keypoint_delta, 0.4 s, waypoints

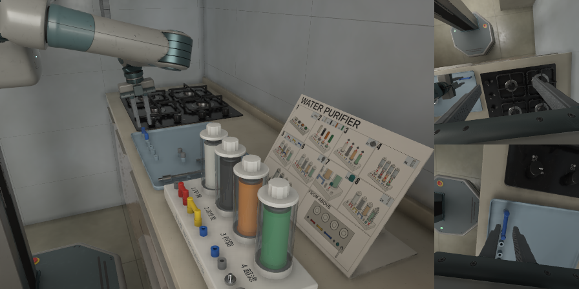R -291 455 1248, 9 100 4, 92 -10 37, 30. L -472 81 1530, 0 100 0, -38 0 93, 128. Base. Camera 532, 0 40 91, 100 1 0

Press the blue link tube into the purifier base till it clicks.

R499538501500500499500500498 L500500500500500500500500500 B500500500
